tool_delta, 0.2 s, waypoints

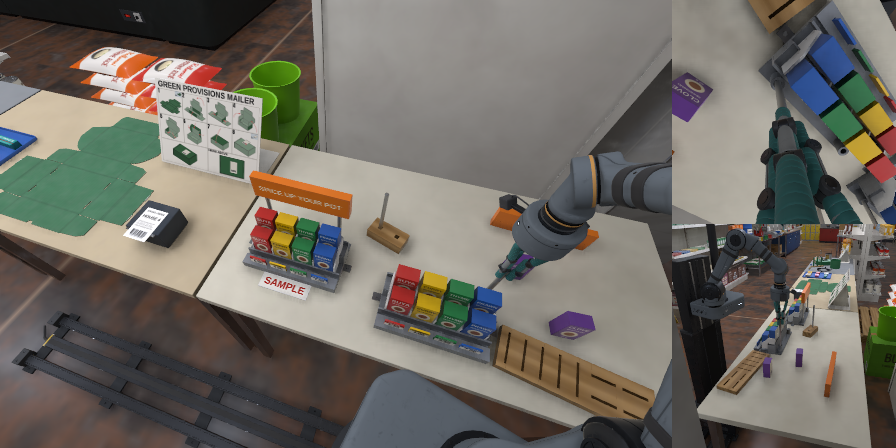R 389 622 319, 0 100 0, -31 0 -95, 11. Base. Camera 817, 0 81 59, 100 0 0

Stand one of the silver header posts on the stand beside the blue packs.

R500500505500500501498 B500500500
